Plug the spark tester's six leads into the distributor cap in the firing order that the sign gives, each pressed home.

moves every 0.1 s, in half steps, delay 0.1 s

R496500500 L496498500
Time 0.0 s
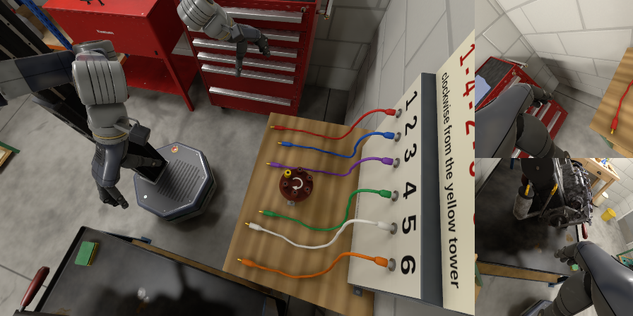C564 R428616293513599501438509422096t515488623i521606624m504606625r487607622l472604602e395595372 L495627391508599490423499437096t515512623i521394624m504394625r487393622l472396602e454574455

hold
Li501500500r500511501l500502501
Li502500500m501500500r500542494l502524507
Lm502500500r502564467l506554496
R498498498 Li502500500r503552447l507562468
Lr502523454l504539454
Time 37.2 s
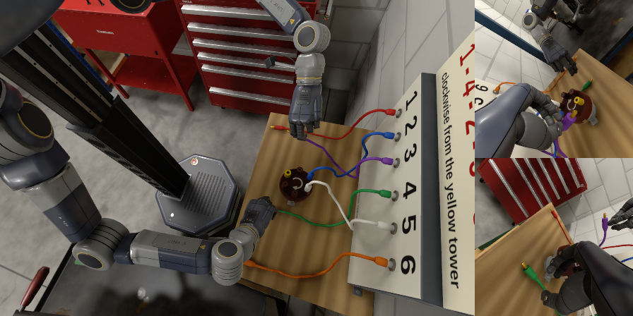C564 R498676283532595506520487597027t515526625i524568625m506568626r490540565l478539559e403631262 L528641334522595479539511592000t518452620i522444624m506449621r490457556l478458551e493578432

R499526494504510549500l501500501 L498474432469520459500t501484492i498513495m500504499
R500516498503510536500 L492486429469516461500t497510505i500500501m500494506r500503510l501503509
R500504500502506518500 L492492453478510476500t497508505i500502501m500496506
Lt497505504i500503501m500498504
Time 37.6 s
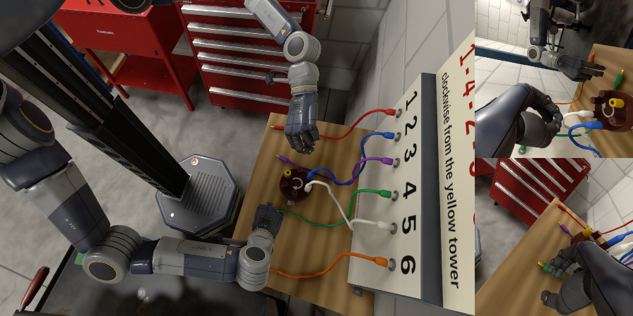C564 R497681281499600508531493595027t515526625i524568625m506568626r490540566l479539560e417624256 L529635317543578454555517581000t517456623i523444625m506448624r490459563l479461557e491589430

Li500505500m500502501
R498500502 Lt500496499i500502499m500503499
Lt502484494i498508497m500508496r500500498l500499498
Lt503475488i497512495m499512493l500500498
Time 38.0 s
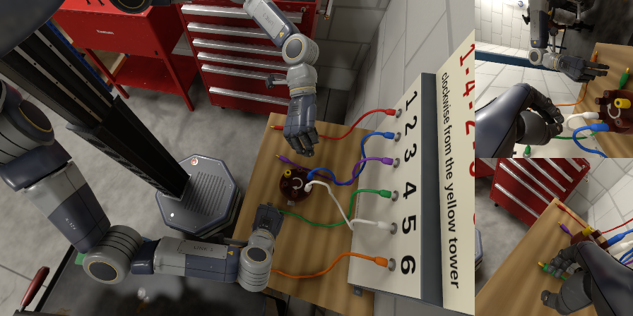C564 R496681281499600508531492595027t515526625i524568625m506568626r490540566l479539560e417624256 L529635317543577454556517581000t515457624i523448625m506449625r490459565l479461559e491590430

R500498502502498502500 L496508504506500504500t502482492i498508497m499508495
R500500502502496504500 L493522509511502511500t501500498i500497499m500496499r500500501l501500500
R502502502503494506500 L492548521516502519500t500517501i502486500m501484501r500500502l500500502
R502502502503494508500 L487578533524502524500t499520501i501484500m500482501
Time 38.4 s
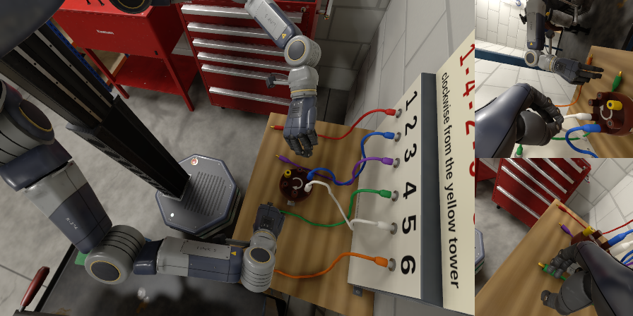C564 R497681282497600509529492595027t515526625i524568625m506568626r490540566l479539560e418623256 L528639319538582458555516582000t515455623i523446625m506448624r490460564l479461558e491589429

R500500502501496506500 L482598541526502526500
L482604543526502528500i499495500m500495500
L482606545526504528500t500502500
R498498500 L480604542528504526500
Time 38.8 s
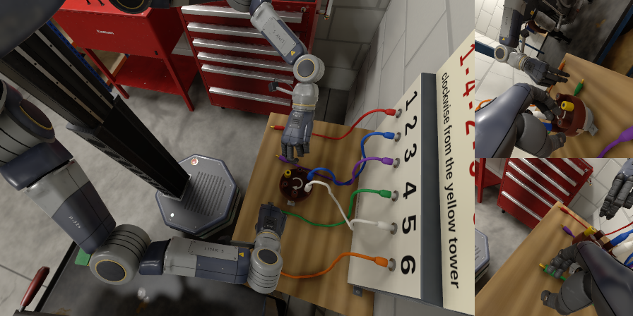C564 R497681282493599510527492596027t515526625i524568625m506568626r490540566l479539560e422621256 L524664329516596476554511583027t514474624i524432625m506432625r490460566l479461560e492594423

L483592537528502526500
L487578529526502528500
L492556521524502524500
L495534514521502518500
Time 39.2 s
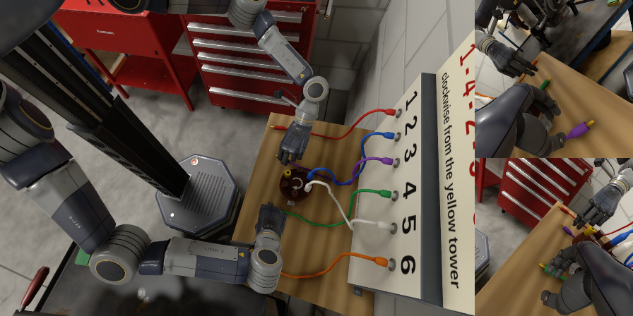C564 R497681282493599510527492596027t515526625i524568625m506568626r490540566l479539560e422621256 L520681336498600493554507584027t515474624i523432625m506432625r490460566l479461560e493598413

L495516508511502511500
R496498502 L496504504504500504500
hold
hold
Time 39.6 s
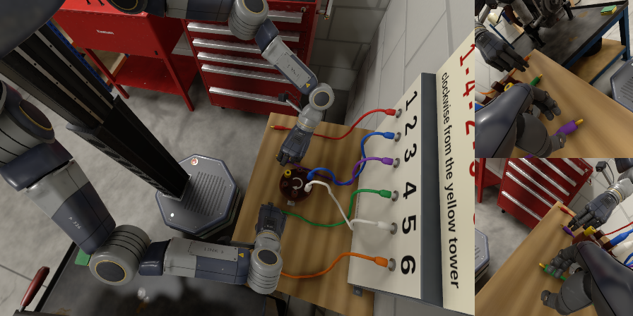C564 R497681282493599510527492596027t515526625i524568625m506568626r490540566l479539560e422621256 L520684338491600501554505584027t515474624i523432625m506432625r490460566l479461560e493599405

hold
hold
L500506500
L500516500
L498528500
